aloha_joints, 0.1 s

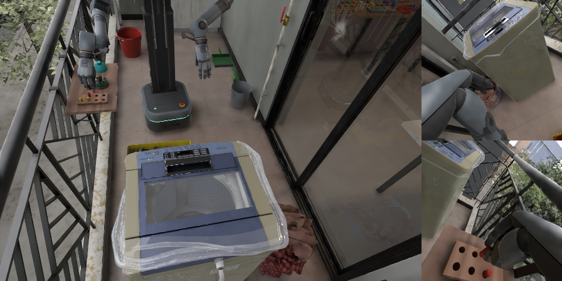R joints 11 29 -2 81 13 -53 25, 619 -450 915, 8 -2 -100, 94 -32 8, 4, tips 16 35 124, 24 58 125, 6 54 124, -13 40 60. L joints 53 49 -79 97 26 -57 81, 620 116 946, 0 0 -100, -100 0 0, 96, tips 17 13 122, 29 -106 123, 6 -107 125, -18 -107 121. Torso joints 796. Base. Camera 1742 -236 1770, -58 25 -77, 29 95 9
[0.918, 0.856, -1.382, 1.701, 0.455, -0.993, 1.414, 1.00, 0.017, 0.013, 0.122, 0.029, -0.106, 0.123, 0.006, -0.107, 0.125, -0.018, -0.107, 0.121, 0.194, 0.514, -0.041, 1.421, 0.232, -0.930, 0.443, 0.05, 0.016, 0.035, 0.124, 0.024, 0.058, 0.125, 0.006, 0.054, 0.124, -0.013, 0.040, 0.060, 0.796, 0.000, 0.000, 0.000]

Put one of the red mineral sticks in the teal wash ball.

[0.918, 0.858, -1.382, 1.705, 0.454, -0.995, 1.415, 1.00, 0.017, 0.013, 0.122, 0.029, -0.106, 0.123, 0.006, -0.107, 0.125, -0.018, -0.107, 0.121, 0.027, 0.536, -0.024, 1.635, 0.249, -0.973, 0.454, 0.00, 0.018, 0.049, 0.120, 0.023, 0.050, 0.123, 0.006, 0.050, 0.123, -0.013, 0.041, 0.058, 0.795, 0.000, 0.000, 0.000]
